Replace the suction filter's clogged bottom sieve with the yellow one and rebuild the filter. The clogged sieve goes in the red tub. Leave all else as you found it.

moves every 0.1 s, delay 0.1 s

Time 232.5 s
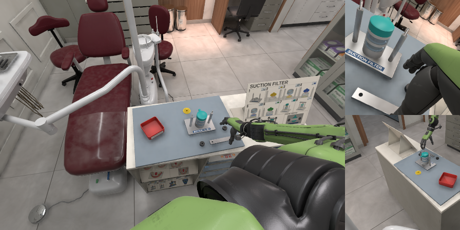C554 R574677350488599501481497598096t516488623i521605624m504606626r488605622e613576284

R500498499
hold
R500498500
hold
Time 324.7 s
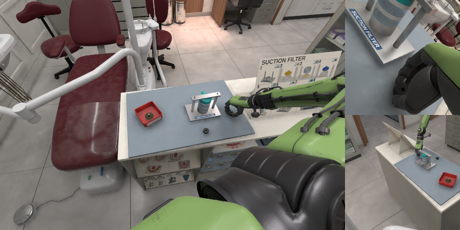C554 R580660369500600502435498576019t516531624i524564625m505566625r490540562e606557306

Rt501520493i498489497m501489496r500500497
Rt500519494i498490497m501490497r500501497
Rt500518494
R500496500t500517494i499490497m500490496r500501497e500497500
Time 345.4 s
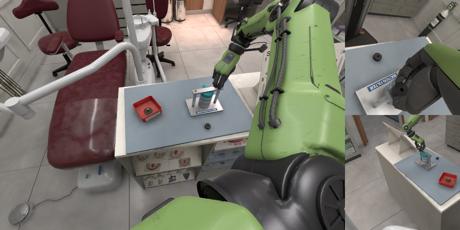C554 R557618379501600501425502434019t514530624i524564625m506564625r490540561e567534336

R499499500496533496500t503515496i499494498m500494498r500501497
R500499500496534499500t502512497i499496499m500496499
R500499500496534501500r500501498
R500499501493535502500t503512497m500496499r500501498
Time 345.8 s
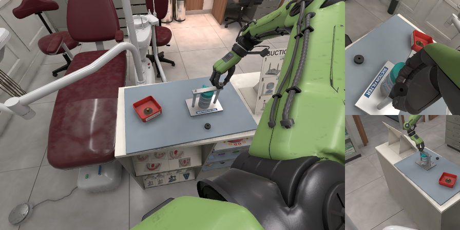C554 R557618379505600492403503476020t514529624i523564625m506564625r490541558e574532332

R501499502490535503500t503512497
R501500502490532503500t503511497i500496499m500497499r500501499
R500500502491527503500t502510497r500501499
R499500500494515502500
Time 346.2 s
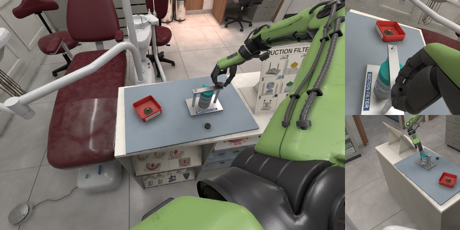C554 R557618379492597478405499530021t515528624i524564625m506564625r490542556e585534325

R499500500498505501500t502512497
Rt503514497i499495499m499495499
R499499500t503517495i499494498m499494498
hold
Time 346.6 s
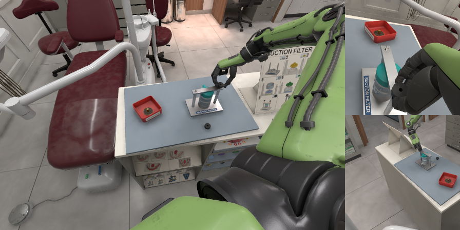C554 R557618379490597476406499534020t515528624i524564625m506563625r490543556e586534325

Rt503515496i499495498m500496499
Rt503514497
Rm500497499
Rt501508498i500497499m500498499
Rt500501500i500499500m500499500
R498499499502494499500t500499500i500501500m500501500
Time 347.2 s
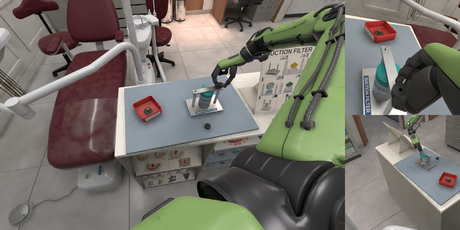C554 R557618379490597476406499534021t515528625i524564625m506563625r490543556e586534325

R498498499506484498500t500498500i500503500m500503500
R498498498509474497500t500497499i500504500m500504500
R499499497511468497500t500495499i500506500m500506500r500499502
R499499498510466498500m500505500r500499505
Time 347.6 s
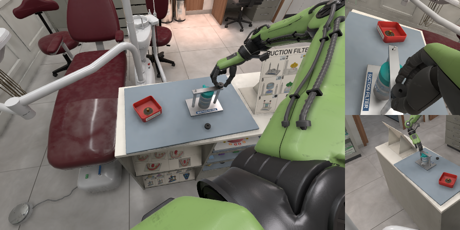C554 R557617379499599485400500506027t515525624i524568625m506567625r490543556e580532328

R499499498507466498500r500497506
R499500498504466499500t500499500r500498506
R499500499503466500500r500499505
R500500500504467504500m500501500r500500504
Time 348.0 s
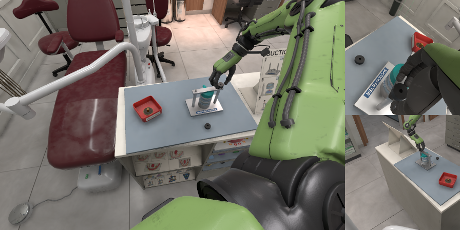C554 R557617378505600495408503462035t515521624i524571625m506571625r490540562e572532333

R502501499507470509500
R503502499507477510500
R502501499503488505500t500501500
hold
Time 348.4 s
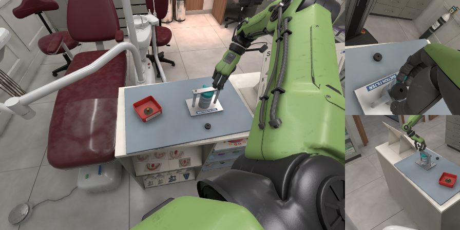C554 R557618379494600506434500425036t515521624i524571625m506572625r490540566e567535336

hold
R499500500
hold
Rt500503500i500498500m500498500
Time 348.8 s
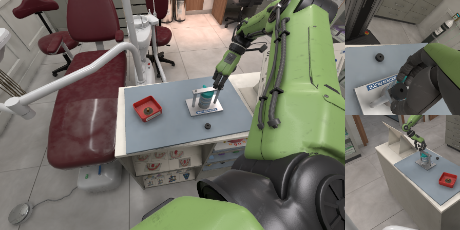C554 R557618378494600505435500424035t515522624i524571625m506572625r490540566e567535336

Rt500504500i500496500m500496500
Rt500504500
R500500500500501500500t500504500i500496500m500496500
Rt500503500i500496500m500496500
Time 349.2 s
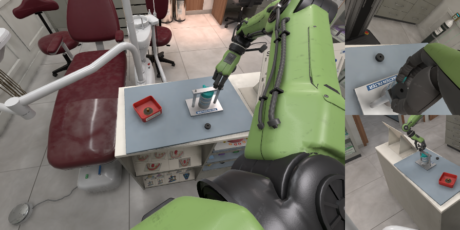C554 R557618378494600505435500424028t515525624i524568625m506569625r490540566e567535336

R500500500500501499500t500503500
R499499500499502499500t501510498i499496499m500496499r500500499
Rt503528490i498487496m500488495r500500498
R500500500499503499500t505542478i497479491m499480490r500500497
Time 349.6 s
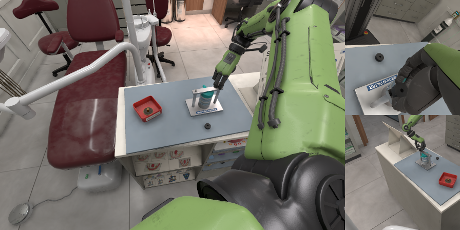C554 R557618378496600505433500426021t515529624i524565625m506565625r490540565e567535336

R499500500497510495500t505538481i497481493m499483492r500500497
R497499500495520491500t504535484m500483493r500500497
R497499500495527493500t504530487i497484495m501485494r500500497
R498499500496532496500t503527490i498486496m501488496r500500497
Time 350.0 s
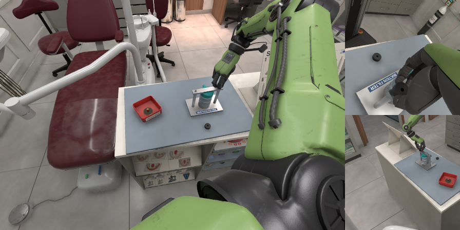C554 R557618379504600499419503441018t515531624i524564625m505563624r490540562e568533335

R499499501496534499500t503521492i499490497m500491497r500500497
R500500501495534501500t502515496i499493498m501494499r500501497
R500500501493534502500t502510497i499496499m501496499
R500500502491535502500t502507498i499497499m500498499r500501498
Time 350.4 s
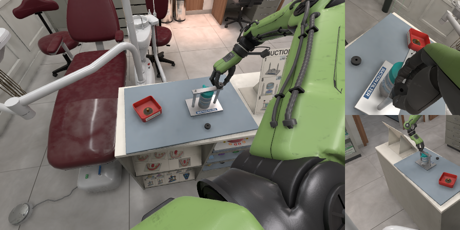C554 R557618379503599490401502488019t514530624i524563625m506564625r490541558e579532329

R501500502490532503500t502506498i499498499m500499499r500501499
R501500502490527503500m500499500r500502500
R500500501494516502500t501510498i498495499m500497500
R499500501498506501500t502517495i498491497m500493498
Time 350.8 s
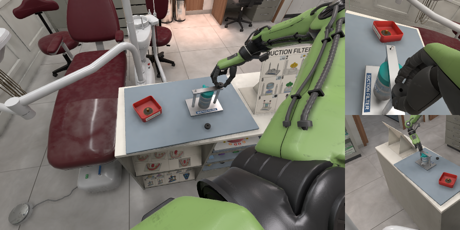C554 R557618379492597476405500532021t515529624i524565625m506565624r490542557e586534325

Rt503526491i498487496m500489496
Rt503525492i498488496m500491497r500500499
Rt503520494i498491497m500493498
Rt501507498i499497499m500498499r499500500
R499500500500498500500t500499500i500501500m500501500r500500501
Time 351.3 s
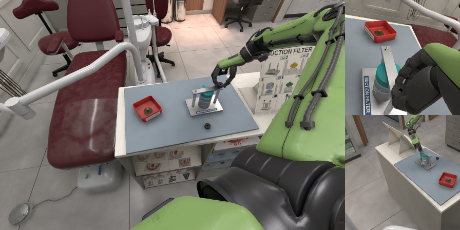C554 R557618379491597476406499534020t515529624i524564625m506563624r490543556e586534325

R499499499504489499500t500498500i500502500m500502500
R499498498508479498500t500497500i500503500m500503500
R498498498510471497500t500496500i500504500m500504500
R498499498510466497500t500495500i500505500m500506500r500499503
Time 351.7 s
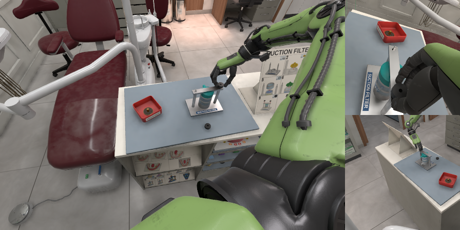C554 R557617379497598483401499513025t515526624i524567625m506566624r490543557e584533326

R499499498508465498500i500504500m500505501r500498506
R499500499506466499500t500498500r500498507
R500500499504467500500
R500500499503466502500i500501500r500499503
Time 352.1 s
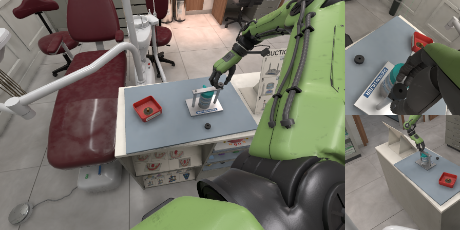C554 R557617379505600497410503456034t515522624i524571625m506571625r490541564e571532333

R501501499505468506500
R501501499507472510500
R502501499505482508500
hold
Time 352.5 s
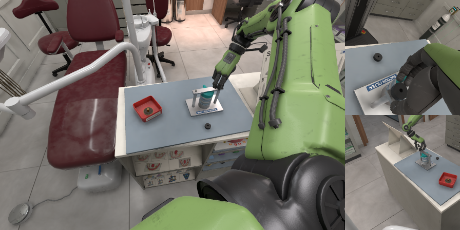C554 R557618378494600505434500425035t515522624i524572625m506571625r490540566e567535336

hold
hold
hold
Rt500503500i500497500m500497500
Rt500505500i500495500m500495500
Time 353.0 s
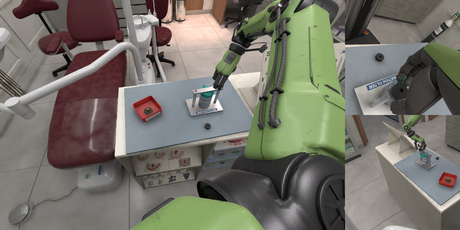C554 R557618379494600505435500424034t515522624i524571625m506571625r490540566e567535336

Rm500495500
R499500500500501499500t500504500i500495500m500495500
R499500500499502499500t500504500i500496500
Rt501511497i499495499m500495498r500500499
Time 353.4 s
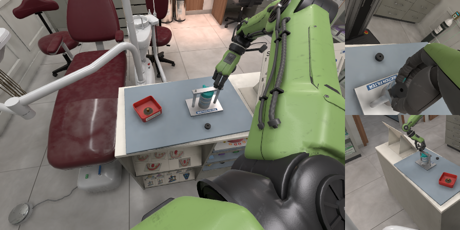C554 R557618379495600505434501425024t515527624i524566625m506565625r490540566e567535336

R500499500499501499500t503528490i498488496m499487494r500500498
R500499500499503498500t505538482i497482493m499482491r500500497
R498499500497512495500t504533485i498484494m499484492r500500497
R498499500495521492500t503531487m500484493r500500497
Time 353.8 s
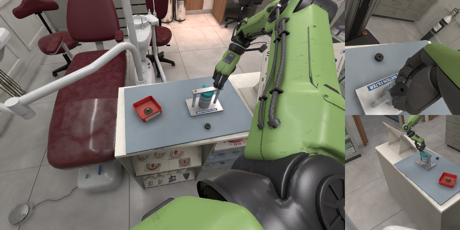C554 R557618378500600503428501431018t516531623i524564625m506564624r490540563e567534336

R498499500495528493500t502525491i498487496m500487495r500500497
R498499501496532496500t502522492i498490497m500489496r500500497
R500499501496533499500t501514496i498495499m499493498r500501497
R500499501495534501500t501509497i499497499m499496499r500501497
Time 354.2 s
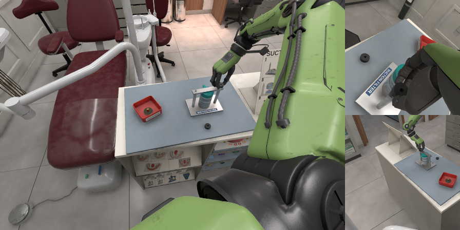C554 R557618379506600494405504470019t515530624i524563625m507564625r490540559e574532332

R500499501493535502500t501507498i499498499
R500500502491535503500t501505499m500497500r500501499
R501500502490532503500t501508498m500496499r500502499
R501500502490526503500t502514496i500495499m500494498
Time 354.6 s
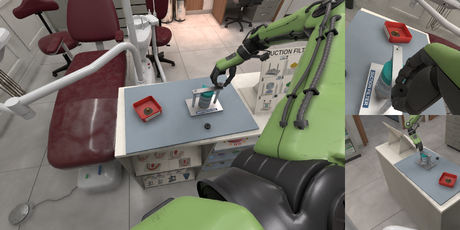C554 R557618379495598480402499521021t514528624i523564625m506564625r490542557e584533326

R500500502494515502500t502516496i499494499m500493498
Rt502517495
Ri499494498
Rm499493497
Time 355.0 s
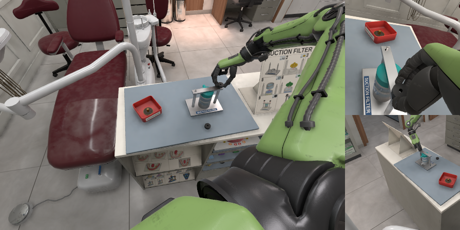C554 R557618379490597476406499534020t515528624i524563625m507564625r490543556e586534325

hold
hold
Rt502512497i499496499m500495499
R499500500501498499500t500504500i500499500m500499500
R499499500504488498500t500499500i500501500m500501500
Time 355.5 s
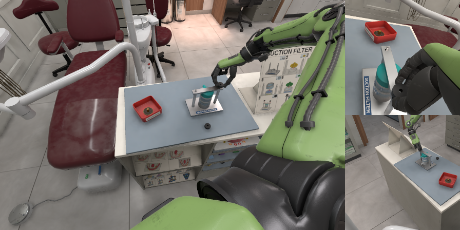C554 R557618379491597476406499534020t515528624i524563625m506564625r490543556e586534325

R499498499508477498500t500498500i500502500m500502500
R498499498510470498500t499497500i500503500m500504500
R498499498511466497500t499496500i500505500m500505500
R499499497509465498500t500496500i500506500m500506500r500498504
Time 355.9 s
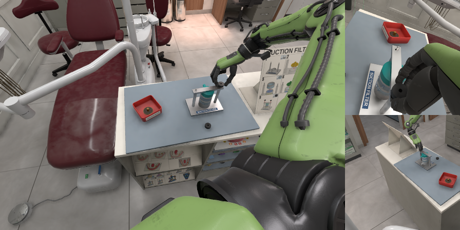C554 R557616379499599485400500505025t515526624i524566625m506566625r490543556e581532327

R499500497505466498500r500497506
R500500499503467500500r500497507
R500500500503467502500r500499506
R501501499506468507500
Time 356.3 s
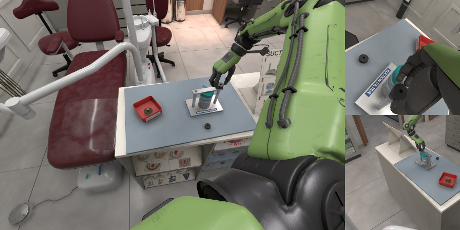C554 R557617379505600497411503455035t515522624i524571625m506572625r490540562e571532334

R502501498508472510500
R502501498505484507500
hold
hold
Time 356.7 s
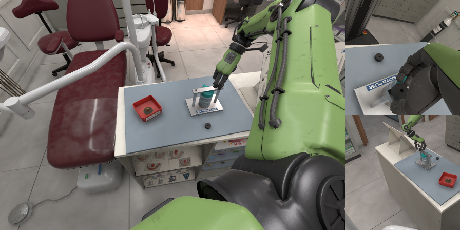C554 R557617379494600505435500424035t515522624i524571625m506572625r490540566e567534336

hold
hold
Rt500505500i500496500m500496500
hold
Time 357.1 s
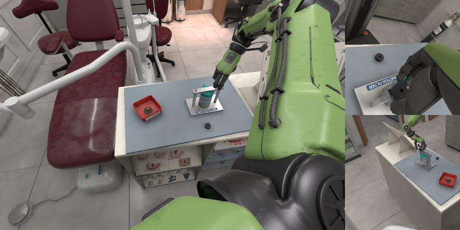C554 R557617379494600505434500424033t515522624i524571625m506571625r490540566e567534336

Rt500505500i500496500m500496500
R499499500500501499500t500505500i500496500m500496500
Rt500505499i500498500m500498500
R500499500500501499500t502520494i499491498m500491497r500501498
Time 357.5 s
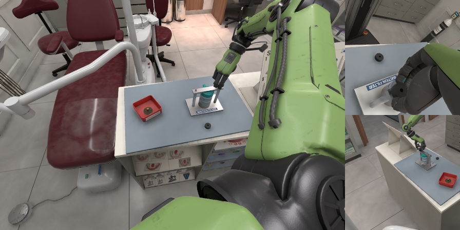C554 R557617379495600505434500425023t515528625i524566625m506566625r490540566e567534336

R500500500500501499500t504534485i498483494m500485493r500500497
R499500499499503498500t505536483i497481493m499483492
R498499499497512494500t504533485m499484493r500500497
R498499500495521491500t504531487i497483495m499486495r500500497
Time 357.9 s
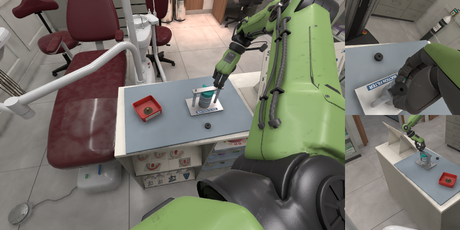C554 R557618379499600503428501431018t515531624i524565625m505563624r490540562e567534336

R498499499495528493500t504527489i498485495m500489496
R499499500496532497500t504522492i499489497m500492497r500500497
R500499500496534500500t503517495i499492498m500495499
R500499501495534501500t503512496i499495498m501497499r500501497
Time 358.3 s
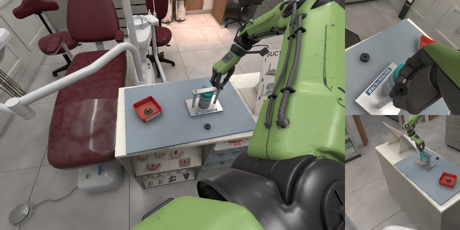C554 R557618378505600494405503470019t514530624i524565625m505563624r490540559e574532332

R500500501492535502500t503509498i499496499m501498500
R500500502490535503500t503506499i499497499m500499500
R500500502490532503500t503508498i499496499r499502499
R501500501490526503500t503512497i499495499m500497499
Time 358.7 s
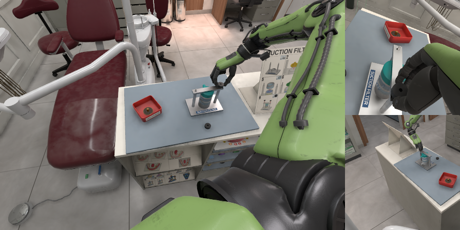C554 R557617379497598482401500515021t514529624i524565625m506564625r490541557e582532327

R500500500494515502500
R499500500t503513496i499494498
R499500500500501500500m500496499
Rt504512497m500497499
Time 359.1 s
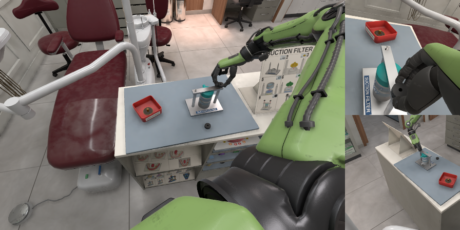C554 R557617379491597476406499534020t514529624i524565625m506564625r489543556e586534325

Rt504513496i499494498
Rt504517495i499492498m500495498
hold
Rt501508498i499496499m500497499
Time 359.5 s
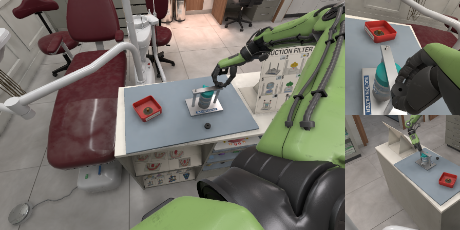C554 R557618379491597476406499534019t515530624i524565625m506563624r489543556e586534325

Rt500499500i500501500m500501500
R498498499503492499500t500498500i500502500m500502500
R498498498507481498500t500497500i500503500m500503500
R498498498510473497500t500497500i500504500m500504500
R498499498511467497500t500495500i500504500m500506501r500499503
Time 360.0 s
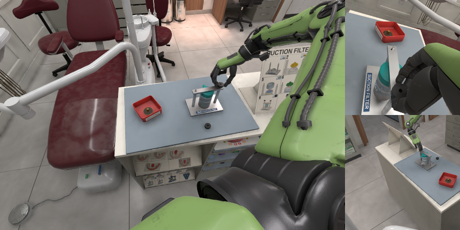C554 R557617379498599483401500510026t515526624i524568625m506566624r489543556e582532327

R499499497509465498500i500504500m500505501r501498506
R499499498506466498500r501497507
R500500499505467499500r500499505
R500500499504467501500m500501500r500500504
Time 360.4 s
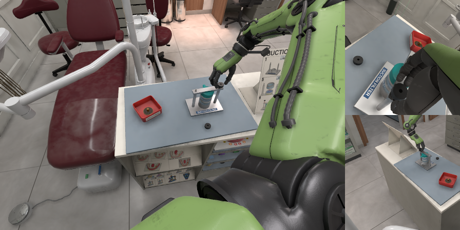C554 R557617379505600495406503465034t515522624i524572625m506571625r490540563e574532332

R500500499505468505500
R501501499507470509500r500500502
R502501499506479509500
R502501499503491504500
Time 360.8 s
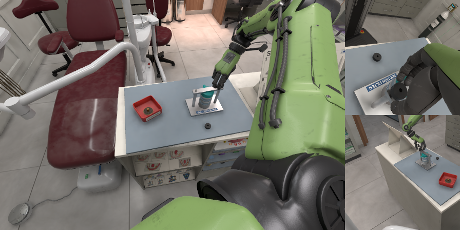C554 R557617379495600505433500425035t515522624i524572625m506572625r490541566e567534336

hold
hold
R499499500m500499500
Rt500505500i500495500m500495500
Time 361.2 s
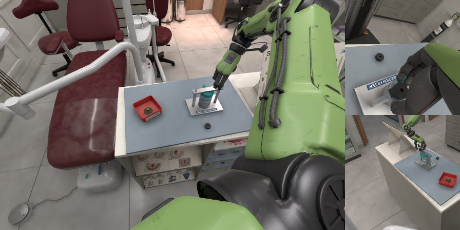C554 R557617379494600506435500424035t515522624i524572625m506572625r490540566e567535336

hold
Rm500495500
R500500500499501499500t500504500i500496500m500496500
Rt500499500i500500501m500499500
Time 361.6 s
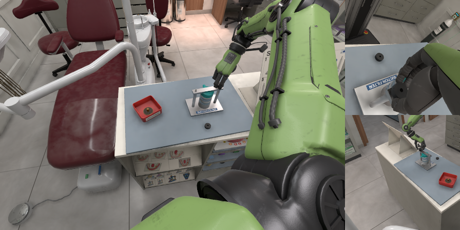C554 R557617379494600505434500425025t515526624i524567625m506567625r490540566e567534336

R499500500500501499500t501511497i499495499m500495498r500500499
R499500500500502499500t503527490i498487495m499487494r500500497
R500500500499503498500t505539482i497480492m499481491
R499499500497511495500t504536483i498482493r500500497
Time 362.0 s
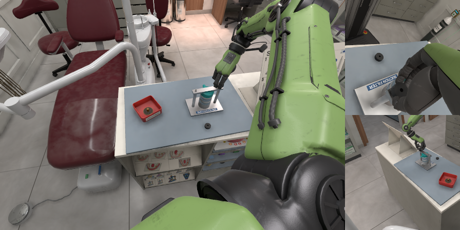C554 R557617379497600504432501427019t515531623i523564625m506565624r490541564e566535336

R498499500495521491500i498482494m499481492r500500497
R498499500495528493500t504533485i498483494m499482492
R499499500496532497500t504528488i498486495m499485494r500500497
R500499501496534500500t503524492i498490497m500489496r500501497
